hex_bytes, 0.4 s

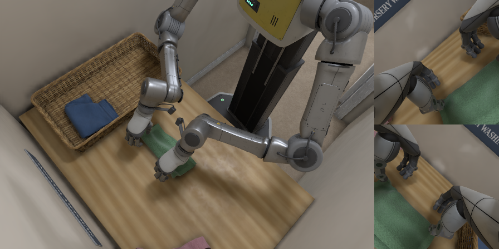R -116 1020 464, 4 100 6, -62 7 -78, 39, tips 14 23 134, 25 78 135, 7 78 135, -12 78 132. L -13 1020 341, 5 100 4, 81 -7 59, 38, tips 14 -24 134, 25 -78 135, 7 -78 135, -11 -78 131. Base. Camera 1089, 5 89 46, 100 -6 0

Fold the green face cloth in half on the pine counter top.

83875A82075F801801E0A81589D80080076D80180076D80180077380182E8B681F88A7FE800DDA80F78580080087F80080086C80180088C801800800800
